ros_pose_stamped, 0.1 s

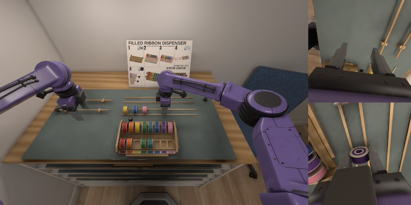R 567 -55 44, 0 0 -100, 100 0 0, 42. L 467 323 145, 0 0 -100, 100 0 0, 57. Base. Camera 129 0 593, 66 0 -75, 0 -100 0
right_pose: {position: {x: 0.5669, y: -0.0548, z: 0.0441}, orientation: {x: 0.707, y: 0.707, z: 0.000, w: 0.001}}
right_gripper: {position: 0.0423}
left_pose: {position: {x: 0.4671, y: 0.3230, z: 0.1452}, orientation: {x: 0.707, y: 0.708, z: -0.001, w: 0.002}}
left_gripper: {position: 0.0568}
base: {forward: 0.0000, left: 0.0000, turn_left: 0.000}

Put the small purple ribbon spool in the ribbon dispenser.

right_pose: {position: {x: 0.5670, y: -0.0547, z: 0.0820}, orientation: {x: 0.707, y: 0.707, z: 0.000, w: 0.001}}
right_gripper: {position: 0.0320}
left_pose: {position: {x: 0.4669, y: 0.3232, z: 0.1452}, orientation: {x: 0.707, y: 0.708, z: -0.001, w: 0.002}}
